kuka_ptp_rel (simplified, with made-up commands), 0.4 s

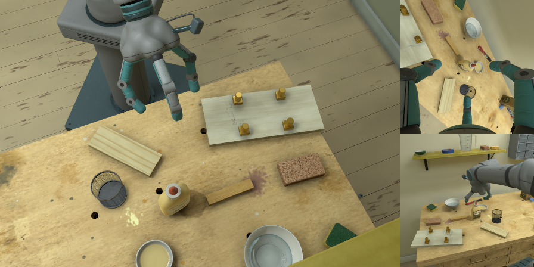R joints 42 -28 19 112 -8 37 77, 349 -424 304, 42 -50 -76, -48 -83 28, 121, tips 0 -76 180, 59 34 179, -58 34 179. Camera 492 -785 1003, -8 40 -91, 97 25 2

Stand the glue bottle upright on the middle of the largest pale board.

PTP_REL {A1 9.22, A2 4.43, A3 4.00, A4 -2.69, A5 23.42, A6 -13.74, A7 -32.66}
GRIP(128.9)
SET_thumb({thumb_x 0.0, thumb_y -6.1, thumb_z -1.1})
SET_index({index_x 18.1, index_y 10.0, index_z 0.9})
SET_middle({middle_x -18.1, middle_y 10.0, middle_z 0.9})
